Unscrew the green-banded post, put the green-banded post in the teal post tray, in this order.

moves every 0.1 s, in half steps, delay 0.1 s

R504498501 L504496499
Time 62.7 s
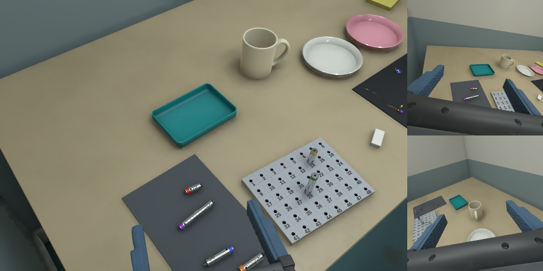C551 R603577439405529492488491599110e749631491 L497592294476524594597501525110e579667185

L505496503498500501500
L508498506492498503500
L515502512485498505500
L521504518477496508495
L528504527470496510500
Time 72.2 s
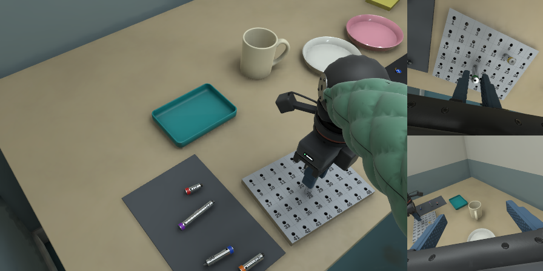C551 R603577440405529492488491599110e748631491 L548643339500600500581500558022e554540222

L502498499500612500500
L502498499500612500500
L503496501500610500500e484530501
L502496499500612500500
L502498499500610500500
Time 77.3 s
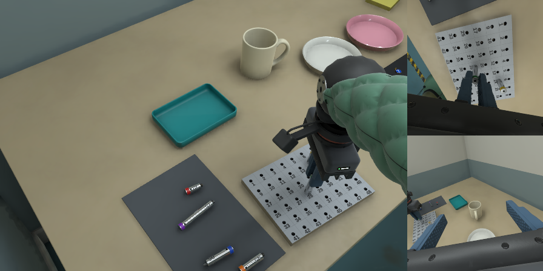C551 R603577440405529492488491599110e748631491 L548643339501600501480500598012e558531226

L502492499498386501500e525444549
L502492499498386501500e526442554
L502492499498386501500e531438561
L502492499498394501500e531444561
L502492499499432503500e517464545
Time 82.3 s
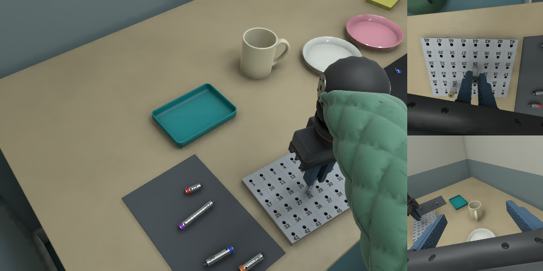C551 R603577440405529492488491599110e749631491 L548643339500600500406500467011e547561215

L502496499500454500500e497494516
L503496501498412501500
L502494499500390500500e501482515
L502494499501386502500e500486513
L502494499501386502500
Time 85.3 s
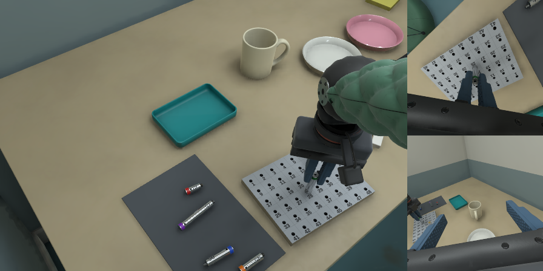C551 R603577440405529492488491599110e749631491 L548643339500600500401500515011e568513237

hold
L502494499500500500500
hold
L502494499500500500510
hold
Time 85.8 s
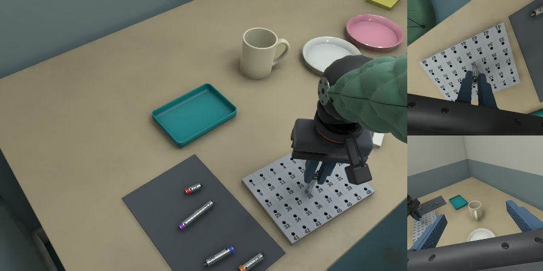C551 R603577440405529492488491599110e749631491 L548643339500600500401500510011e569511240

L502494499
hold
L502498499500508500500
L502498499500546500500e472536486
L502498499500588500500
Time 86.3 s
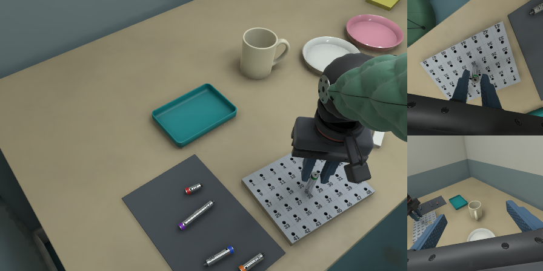C551 R603577440405529492488491599110e748631491 L548642339500600500401500512021e569511239

L501498497500612500500
L501498497500614500500
L501498497500614500500e461562473
L502498499500616500500
L502498499500614500500
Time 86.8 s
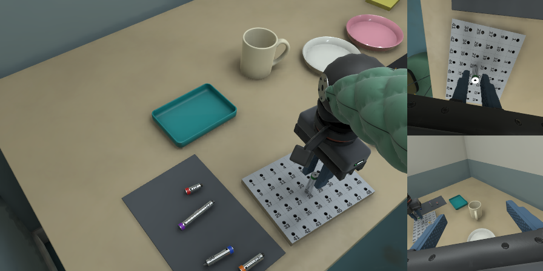C551 R603577440405529492488491599110e748631491 L548642339500600500460500592021e561526228

L502498499500614500500e470550487
L502498499500616500500
L502496499500616500500
L504496499500616500500e479542494
L504498499500612500500
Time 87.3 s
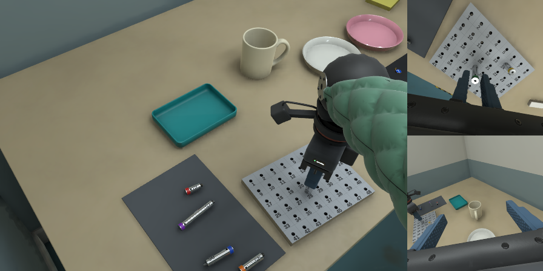C551 R603577440405529492488491599110e748631491 L548642339500600500559500581021e555538222

L502498499500614500500
L502496499500614500500
L502498499500616500500e481536500
L502498499500614500500
L502498499500614500500
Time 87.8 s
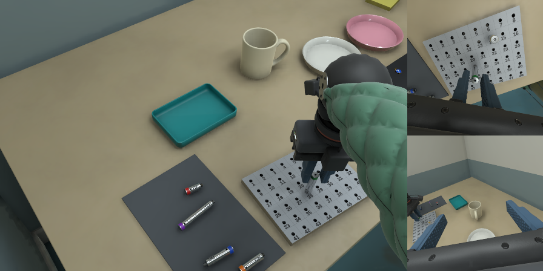C551 R603577440405529492488491599110e748631491 L548642339500600500599500489021e551547219

L503496501500614500500
L503496501500616500500e487524504
L502498499500614500500
L502498499500612500500
L504496499500616500500e490518508
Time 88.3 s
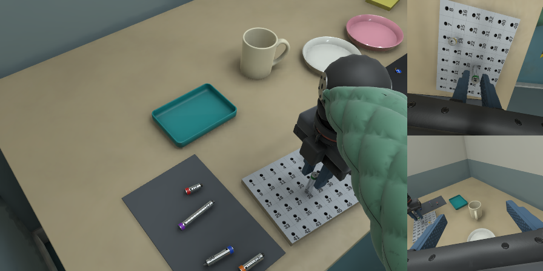C551 R603577440405529492488491599110e748631491 L548643339500600500542500409021e549554216

L504496499500616500500
L502498499500612500500e490518508
L502498499500614500500
L502498499498618501500e490514508
L502496499498614501500
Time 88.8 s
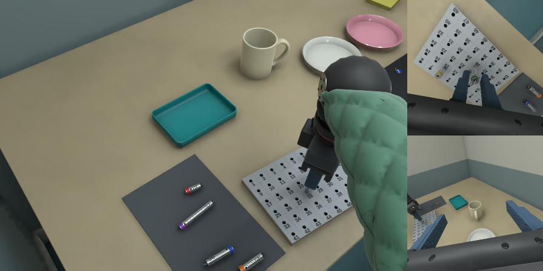C551 R603577440405529492488491599110e748631491 L548643339500600500442500418021e548559215

L503498501500608500500
L503496501500570500500
hold
L504496499
L504496499500500500478
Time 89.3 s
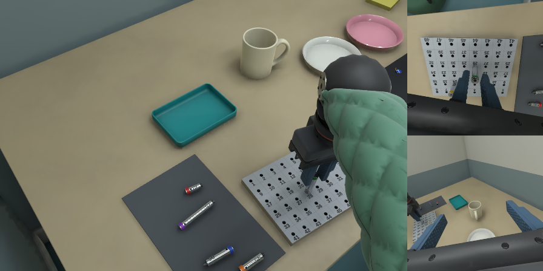C551 R603577440405529492488491599110e748631491 L548643339500600500405500468021e547561215

hold
hold
hold
L502496499500492500500e494504513
L502496499500454500500e496498512
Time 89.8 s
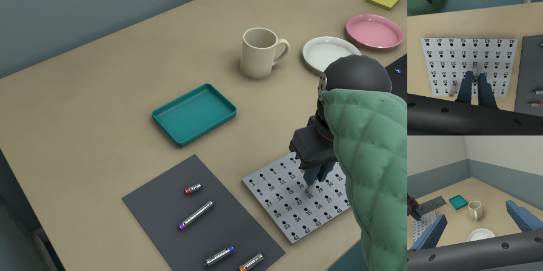C551 R603577440405529492488491599110e748631491 L548643339500600500406500467012e547561215

L502494499500412500500
L502494499500388500500e501482515
L502494499500384500500
L502494499500386500500e501480515
L502494499500388500500
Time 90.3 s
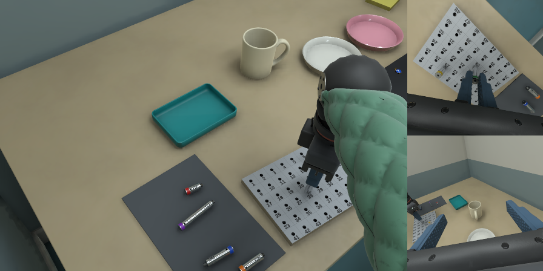C551 R603577440405529492488491599110e748631491 L548643339500600500462500408012e548559215

L502494499500386500500e501480515
L502494499500384500500
L502494499500384500500e502478518
L502494499498384501500
L502492499498384501500e501476516
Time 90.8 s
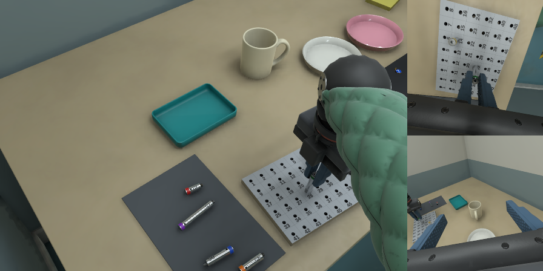C551 R603577440405529492488491599110e748631491 L548643339500600500560500420012e549554216

L502492499500386500500
L501492497500386500500
L501492497498386501500e504470524
L502492499498386501500
L502492499498384501500
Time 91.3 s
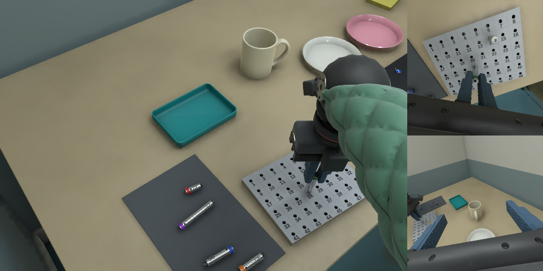C551 R603577440405529492489491599110e748631491 L548643339500600500599500512012e551548218

L504492499498386501500
L504492499498386501500e509464527
L504492499500386500500e508466525
L504492499500386500500e509462528
L504492499498386501500e512454536
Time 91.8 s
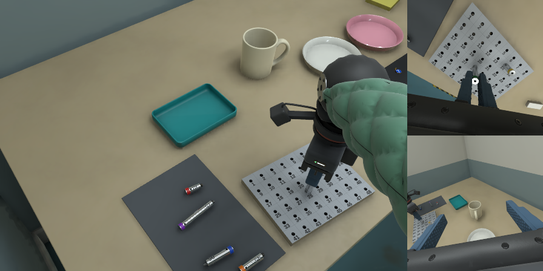C551 R603577440405529492488491599110e748631491 L548642339500600501539499592012e555539221

L504492499498386501500e514454537
L504492499500384500500
L504492499500386500500
L504492499498384501500
L502492499498384501500e524444553
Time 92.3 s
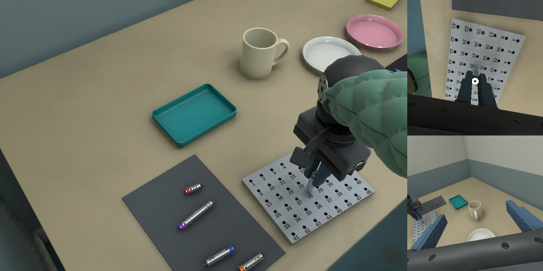C551 R603577440405529492488491599110e748631491 L548642339500600501441500580012e560527227

L502492499498386501500
L502492499500392500500
L502492499500432500500
hold
hold
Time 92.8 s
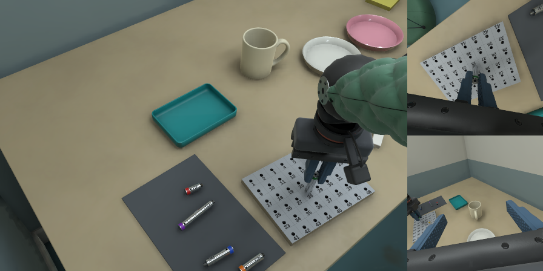C551 R603577440405529492488491599110e748631491 L548642339500600500401500511012e568513237

hold
L502492499500500500510
hold
hold
hold
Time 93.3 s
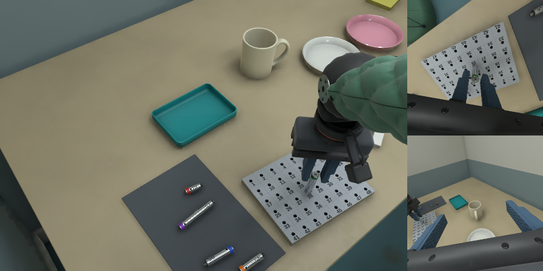C551 R603577440405529492488491599110e748631491 L548642339500600500401500511022e569512237

L502500499498524501500
L502500499498570501500e465544482
L501498497500602500500
L501500496502612499500
L501498497500614500500
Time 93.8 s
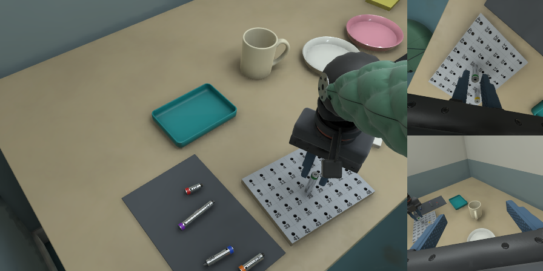C551 R603577440405529492488491599110e748631491 L548642339500600500420500560022e564519232

L504498499500614500500e464558480
L503498501500616500500
L502498499500614500500
L502498499501616502500e473548490
L502496499500614500500
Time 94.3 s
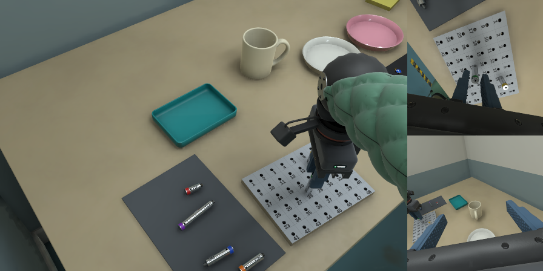C551 R603577440405529492488491599110e748631491 L548642339500600500511500599022e557533224

L502498499500614500500
L502498499500612500500e480538496
L504498499500614500500
L502496499500616500500
L502496499500616500500e485530501
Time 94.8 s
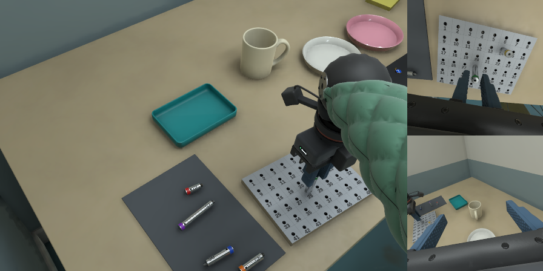C551 R603577440405529492488491599110e748631491 L548642339500600500587500550022e553544220

L502498499500616500500
L504498499500614500500
L503496501500616500500e485524505
L502496499500614500500
L502500499500614500500
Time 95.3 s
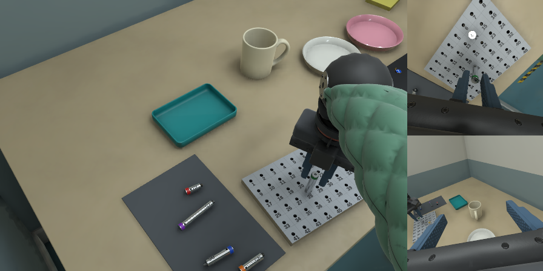C551 R603577440405529492488491599110e748631491 L548642339500600500580500441022e550551217

L502498499500614500500e490520508
L504498499500614500500
L504498499500614500500
L502496499500616500500e489516510
L503496501500616500500
